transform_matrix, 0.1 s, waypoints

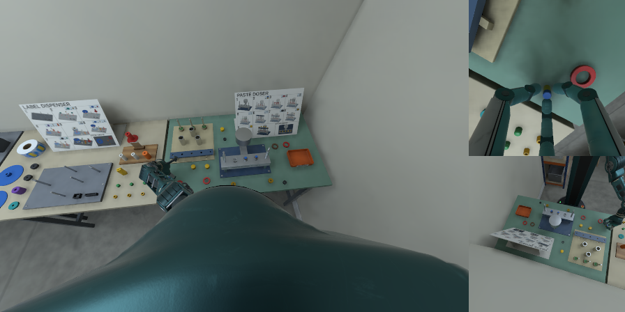R 476 330 19, 0 0 -100, -100 -7 0, 24, tips 0 -20 152, 18 10 153, -17 10 153. Base. Camera 95 -8 873, 49 -6 -87, -12 -99 0
matrix: 0.067 -0.998 -0.003 0.476 -0.998 -0.067 0.001 0.330 -0.001 0.003 -1.000 0.019; gripper: 0.024; thumb: 0.000 -0.020 0.152; index: 0.018 0.010 0.153; middle: -0.017 0.010 0.153
base: 0.000 0.000 0.000

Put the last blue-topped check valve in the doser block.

matrix: 0.056 -0.998 0.001 0.476 -0.998 -0.056 -0.001 0.330 0.001 -0.001 -1.000 0.018; gripper: 0.021; thumb: 0.000 -0.018 0.152; index: 0.015 0.009 0.153; middle: -0.015 0.008 0.153
